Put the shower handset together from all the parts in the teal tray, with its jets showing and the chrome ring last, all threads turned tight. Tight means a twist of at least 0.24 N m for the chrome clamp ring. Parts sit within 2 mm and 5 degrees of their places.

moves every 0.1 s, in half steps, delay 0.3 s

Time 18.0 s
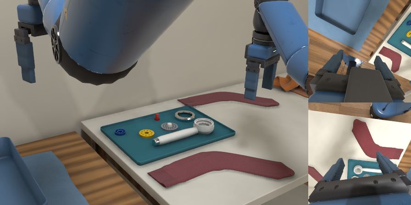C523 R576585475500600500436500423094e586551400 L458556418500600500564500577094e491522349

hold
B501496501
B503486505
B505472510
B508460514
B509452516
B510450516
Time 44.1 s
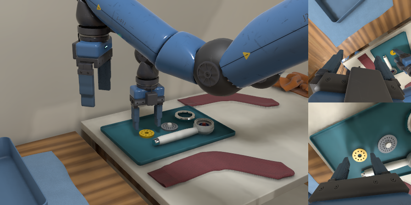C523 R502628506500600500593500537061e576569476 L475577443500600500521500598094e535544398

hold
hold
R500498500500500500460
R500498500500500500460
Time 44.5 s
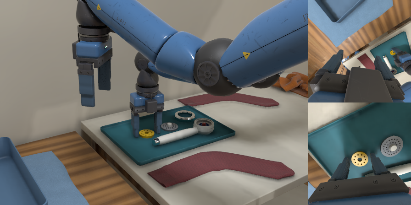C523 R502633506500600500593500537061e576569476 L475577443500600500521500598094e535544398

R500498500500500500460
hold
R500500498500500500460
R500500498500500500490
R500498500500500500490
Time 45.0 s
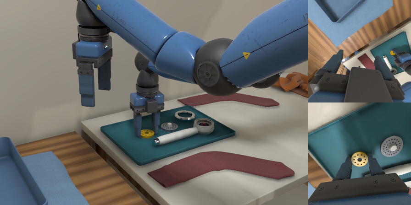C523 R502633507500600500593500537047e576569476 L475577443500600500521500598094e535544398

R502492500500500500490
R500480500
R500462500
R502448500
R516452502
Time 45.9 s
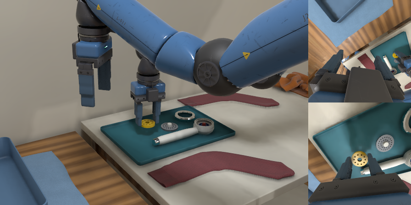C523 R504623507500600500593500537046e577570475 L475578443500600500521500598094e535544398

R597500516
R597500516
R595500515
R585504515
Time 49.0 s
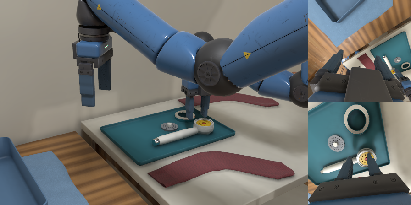C523 R539622515500600500593500537034e602578469 L475577443500600500521500598094e535544398

R465512508
R483508504
hold
hold
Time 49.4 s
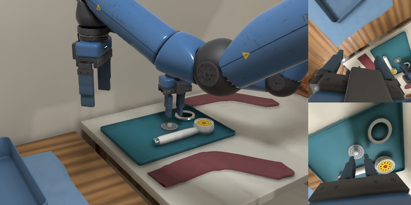C523 R523623519501600500593499537028e589574476 L474578444500600500521500598094e535544398

hold
R500516500
R500530500
R502534499
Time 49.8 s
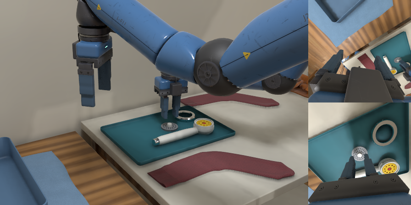C523 R521624520500600500593500537028e588573477 L475577443500600500521500598094e535544398

R502530499
R500518500
R500506500
hold
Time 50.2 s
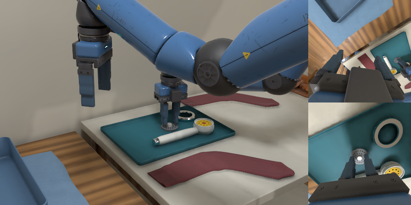C523 R521630519500600500593500537028e588574477 L475578443500600500521500598094e535544398

R500500498500500500472
hold
hold
hold
hold
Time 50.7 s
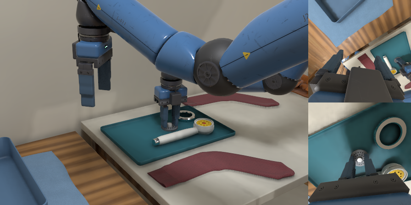C523 R521632519500600500593500537028e588574477 L475577443500600500521500598094e535544398

hold
R502498500
R502490500
R500480500
R500462500
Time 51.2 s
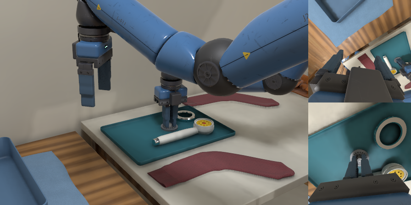C523 R521632519500600500593500537014e588574476 L475577443500600500521500598094e535544398

R504448499
R517450496
R537462491
R567478486
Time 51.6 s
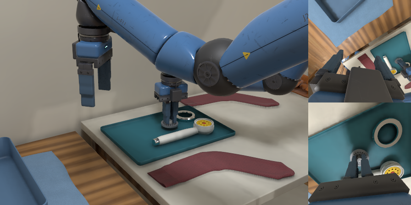C523 R521627519500600500593500537014e588574477 L475578443500600500521500598094e535544398

R589490483
R589498481
R579504482
R557512487
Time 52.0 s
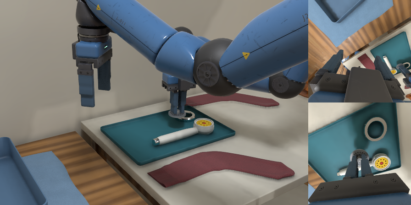C523 R529619518500600500593500537014e594576474 L474578443500600500521500598094e535544398

R534518494
R515512498
hold
hold
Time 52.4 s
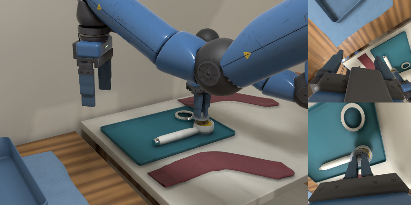C523 R546620514500600500593500537014e607579466 L475577443500600500521500598094e535544398

hold
R500510500
R500518500
R500514500
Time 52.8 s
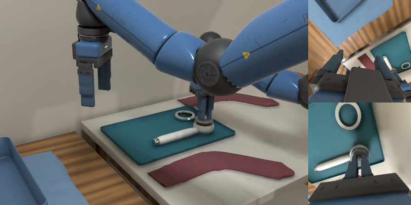C523 R548621513500600500593500537014e609579465 L475578443500600500521500598094e535544398

R500506500
hold
hold
R500500500500500500510 L511510513503512503460
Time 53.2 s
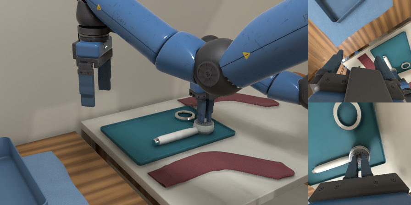C523 R548624514500600500593500537014e609579464 L475577443500600500521500598094e535544398

R500500500500500500509 L523522531507528504460
R500496500 L536534546509544504460
R500492500 L546542557513554507500
R500486500 L553550567516562510460
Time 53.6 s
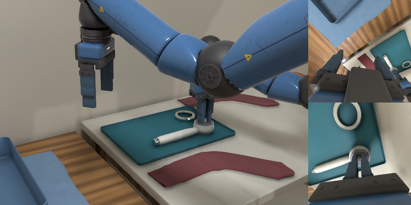C523 R548624513500600500593500537015e609579464 L476579445499600502528499596094e536545398

R500482502500500500540 L558554572516568510460
R495480511500498500540 L560554573516570510460
R490480524500496500540 L560554573518570511460
R480484540500496500540 L562554573518570509460
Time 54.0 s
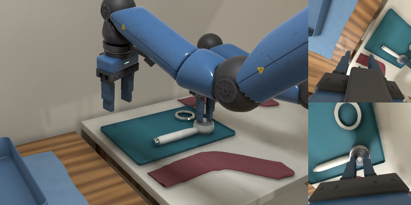C523 R548622513500600500593500537023e609579464 L487589459496599513565493575054e544551398

R470490554500496500540 L562554573517570508472
R465496566500496500536 L562556573516572510500
R464500571500496500500 L561556571518570511500
R467502566500496500500 L554552563517562508500
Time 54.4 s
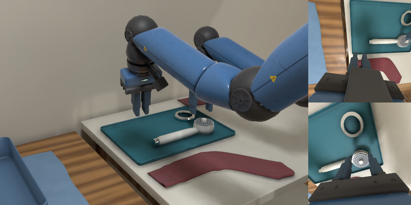C523 R544618520500600500592500540056e605578468 L500601475500596527595492530014e552556399

R472504553500496500500 L547546553513552507500
R481510536502496500500 L534536537509532504500
R490512522 L521526522504512501500
R495508511 L510514511
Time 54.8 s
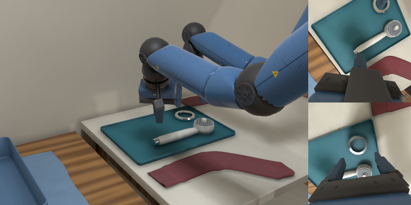C523 R537619535500600499590500543085e594575479 L513613489509593536598498480000e555555403

hold
hold
hold
R500514498
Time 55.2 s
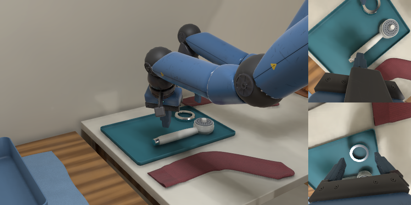C523 R535621539500600500590500544085e591573483 L517618494512592537596500470000e556553407

R500528498
R500538498
R500538500
R500536500
R500530500
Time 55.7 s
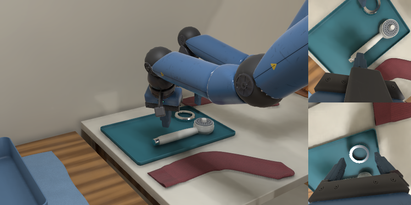C523 R535624539500600500590500544085e591573483 L517618494512592537596500471000e556553407

R500516498
R500506500
hold
hold
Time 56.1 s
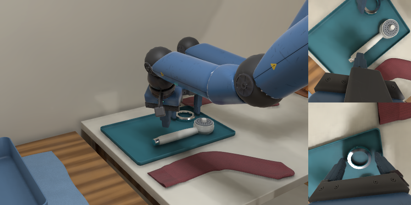C523 R535632539500600500590500544085e592573483 L517618494512592537596500471000e556553407

R500498500500500500460
R500498498500500500460
R500498498500500500460
R500500500
hold
R500500500500500500460
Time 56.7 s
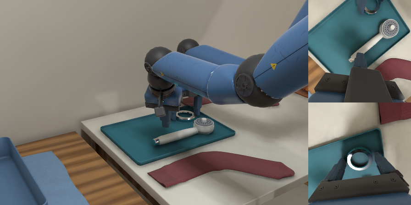C523 R535633539500600500590500544085e592573483 L517618494512592537596500471000e556553407

R500498498500500500490
R500490498500500500490
R500480500500500500490
R500460500500498500500
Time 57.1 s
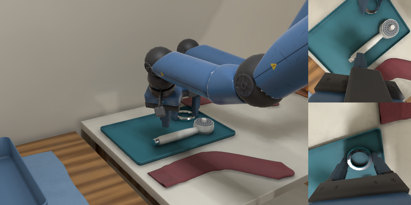C523 R535633539500600500590500544071e591573483 L517618494512592537596500471000e556553407

R502442499500496500500
R508444483500494500500
R517456465500492500500
R531474440498490500500
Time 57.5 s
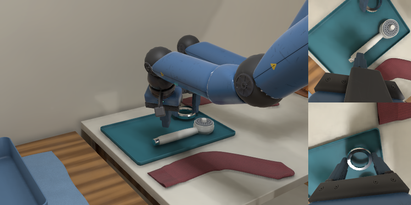C523 R535628539500600500590500544071e592573483 L517618494512592537596500471000e556553407

R543490420498488500500
R544500414500488500500
R540504423500490500500
R530512444498492500500
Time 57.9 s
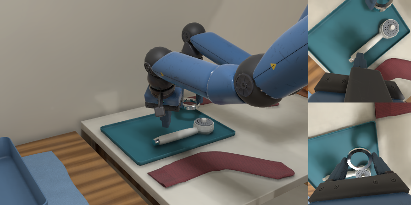C523 R538618532500600500587500549071e596575478 L517618494512592537596500471000e556553407

R519518466
R508512485
R501504496500498500500
R500500500
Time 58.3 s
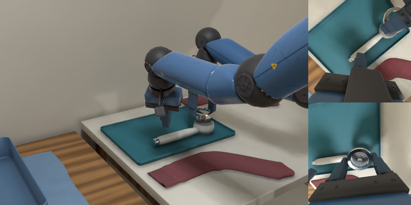C523 R547619515500600500583500556071e607579466 L517618493512592537596500471000e556553407

hold
R502500500 L500502498
R500508500 L500510500
R500516500 L498520501
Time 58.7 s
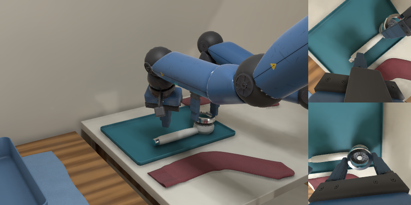C523 R548621513500600500582500557071e609579465 L517618494512592537596500471000e556553407

R500518500 L497528503
R500516500 L498532501
R500510498 L498526500
R500504498 L500520500
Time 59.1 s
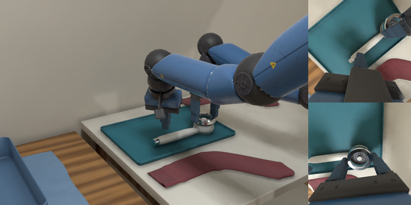C523 R548623513500600500582500557071e609579464 L517620494512592537596500471000e555552408

L500514500
L500508500
R500502500
L500510500500500500500
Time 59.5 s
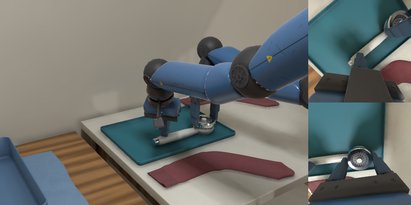C523 R548625513500600501582500557071e609579464 L517626494512592537596500471000e554549409

hold
hold
R500502500500524500500
R500502500500552500500
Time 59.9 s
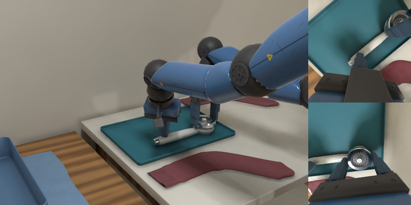C523 R548625513500600500582500557071e609579464 L517626494511592537596500471000e553549410

R500502500498580500500
R500502500498598500500
R500502502500606500500
R500502502500608500500
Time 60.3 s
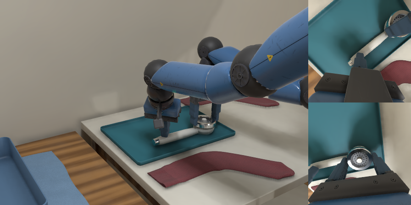C523 R548625513500600501591500541071e609579464 L517626494511592537596500470000e554549410

R500502502500608500500
R500502502500608500500
R500502502500608500500
R500502502500608500500
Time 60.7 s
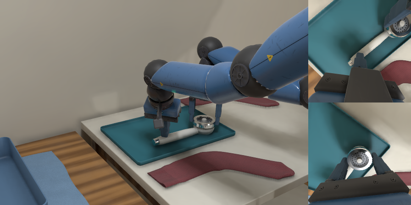C523 R548625513500600500594500465071e609579464 L517626494511592537596500470000e554549410

R500502500500608500500
R500502500500608500500
R500502502500608500500
R500502502500608500500
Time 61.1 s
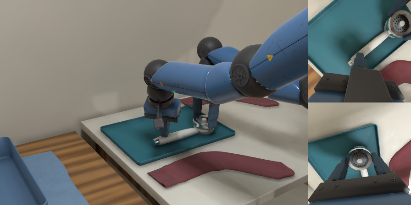C523 R548625513500600500539500408071e609579464 L517626494511592537596500470000e554549410

R500502502500608500500
R500502502500608500500
R500502502500606500500
R500502502500608500500
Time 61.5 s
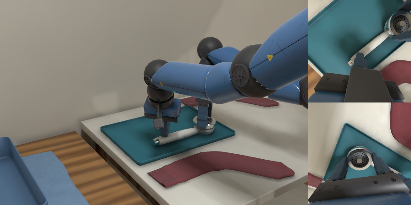C523 R548625513500600500460500409071e609579464 L517626494511592537596500470000e554549410

R500502502500608500500
R500502502500608500500
R500502502500608500500
R500502502500608500500
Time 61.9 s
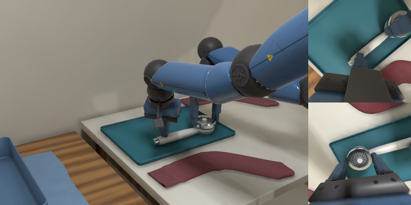C523 R548625513500600500406500467071e609579464 L517626494511592537596500470000e554549410

R500502502500608500500
R500502502500606500500
R500502502500606500500
R500502502500608500500
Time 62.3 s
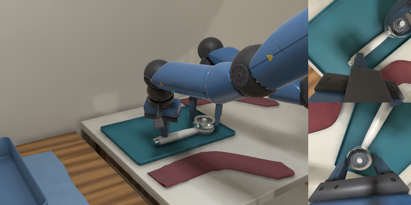C523 R548625513500600500411500546071e609579464 L517626494511592537596500470000e554549410

R500502502500608500500
R500502502500604500500
R500502502500582500500
R500502502500556500510
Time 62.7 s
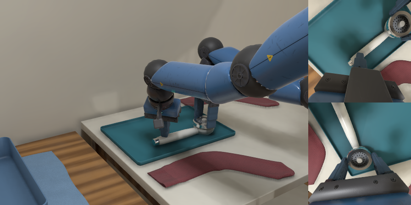C523 R548625513500600500472500596071e610579464 L517626494511592537596500470000e554549410

R500502502500530500500
hold
hold
hold
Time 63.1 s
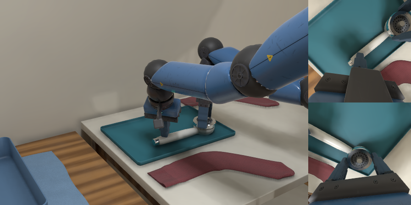C523 R548625513500600500533500594071e610579464 L517626494511592538596500470000e554549410

hold
R498500500500496500500
R498500500500476500500
R500500502500450500500
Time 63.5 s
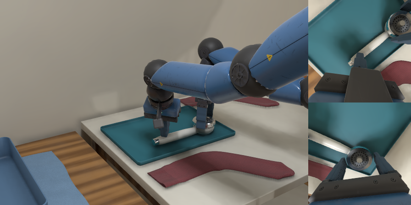C523 R548626513500600500537500593081e610579464 L516626494511592538596501471000e553549410

R500500502500424500500
R498500501500404500500
R498502500500394498500
R500502500500392498500
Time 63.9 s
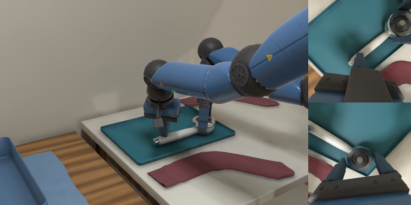C523 R548625513500600500519500598081e610579464 L516626494511592538596501471000e553549410

R500500500498392500500
R500500502498392500500
R498500501500392500500
R498500501500394500500
